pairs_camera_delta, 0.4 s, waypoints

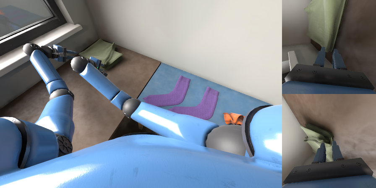R -280 -189 660, 2 -23 97, -38 90 22, 24. L -506 -295 716, 38 -26 89, -32 86 39, 26. Base. Camera 557, 0 -50 -87

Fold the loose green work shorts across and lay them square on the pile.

R: position x=+9 y=+1 z=-48 rotation rx=-4.8 ry=-5.8 rz=+1.1 | L: position x=+1 y=+1 z=-48 rotation rx=-2.4 ry=-5.2 rz=-0.5 | base forward=+0 left=+0 turn_left=+0.0
